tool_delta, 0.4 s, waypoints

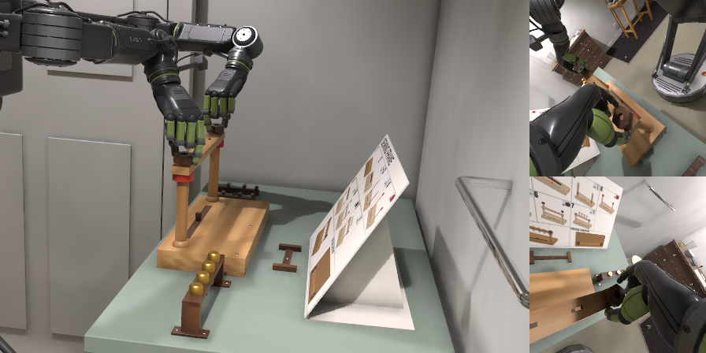R -137 316 1331, 0 100 0, 63 0 -78, 37, tips 15 11 124, 15 82 125, 7 44 74, -10 40 66, -22 39 58. L -96 313 1654, 0 100 0, 46 0 89, 37, tips 15 -11 125, 15 -82 125, 7 -44 74, -10 -40 65, -21 -39 59. Base. Camera 547, 2 25 97, 100 -7 0

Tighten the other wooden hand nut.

R498498499500500411501t500500500i500500500m500500499r500500500l500500501 L501501499500500411501t500500500i500500500m500500499r500500501l500500500 B500500500
